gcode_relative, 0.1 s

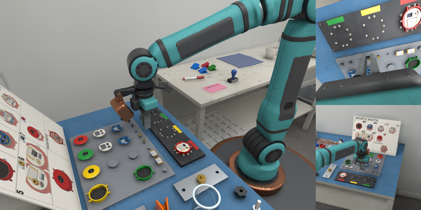R 590 -46 860, 0 0 -100, -20 98 -1, 11. Camera 707 527 1302, -23 -82 -53, -96 29 -3

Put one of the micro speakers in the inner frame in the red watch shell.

G91 G1 X-15.5 Y16.1 Z0.1 A0.0 B0.0 C0.0 S8.5
